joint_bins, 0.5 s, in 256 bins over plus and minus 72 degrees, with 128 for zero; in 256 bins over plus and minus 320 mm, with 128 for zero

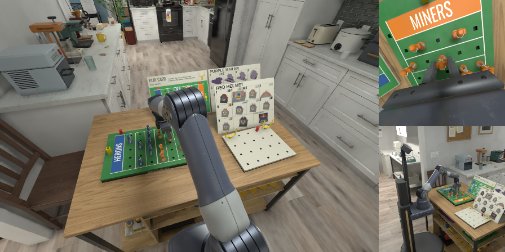R joints -13 56 59 -10 68 108, 625 91 93, 0 -17 -99, -100 1 0, 29. Torso joints 476. Base. Head -14 44. Camera 22 133 726, 70 -18 -69, -25 -97 0

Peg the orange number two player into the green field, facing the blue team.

128 130 128 127 128 128 0 128 128 128 128 128 128
